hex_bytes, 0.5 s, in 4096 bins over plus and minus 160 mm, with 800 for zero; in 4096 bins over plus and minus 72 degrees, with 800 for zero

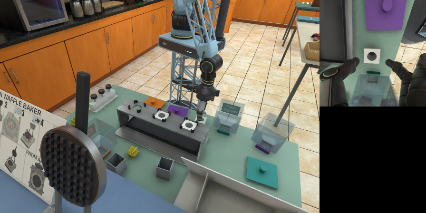R 238 641 795, 0 100 1, 40 -1 92, 73, tips 0 -49 176, 30 124 158, 0 47 178, -30 123 158. Camera 732, 1 61 79, 100 -2 0

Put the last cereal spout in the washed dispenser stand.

7EC7D98C28008007F28428008008008007EE80D800800800800800800
